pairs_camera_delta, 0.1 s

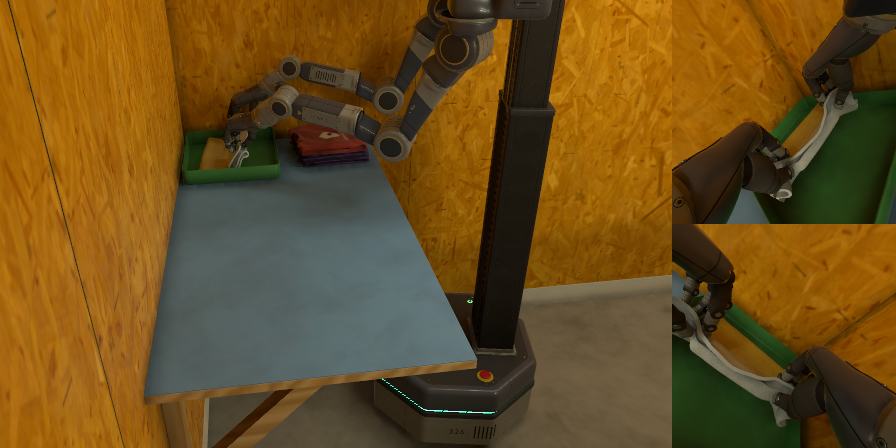R -290 -295 1882, -24 83 50, -96 -13 -24, 4, tips 16 36 125, 24 54 127, 4 55 125, -12 45 121, -28 49 110. L -271 -219 1753, -22 72 65, 88 44 -19, 3, tips 16 -39 124, 21 -56 127, 4 -57 125, -12 -55 120, -28 -50 109. Base. Camera 1564, -1 -87 -50

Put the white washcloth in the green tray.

R: position x=+6 y=+0 z=+2 rotation rx=+0.1 ry=+0.0 rz=+0.1 grip=-4 thumb thumb_x=+4 thumb_y=+34 thumb_z=-16 index index_x=-5 index_y=-22 index_z=-10 middle middle_x=+1 middle_y=-9 middle_z=-5 ring ring_x=+0 ring_y=-1 ring_z=-1 little little_x=+0 little_y=+1 little_z=+0 | L: position x=+5 y=+1 z=+1 grip=-3 thumb thumb_x=+3 thumb_y=-31 thumb_z=-16 index index_x=-1 index_y=+23 index_z=-10 middle middle_x=+1 middle_y=+8 middle_z=-4 ring ring_x=+0 ring_y=+1 ring_z=+1 little little_x=+0 little_y=+0 little_z=+0 | base forward=+0 left=+0 turn_left=+0.0
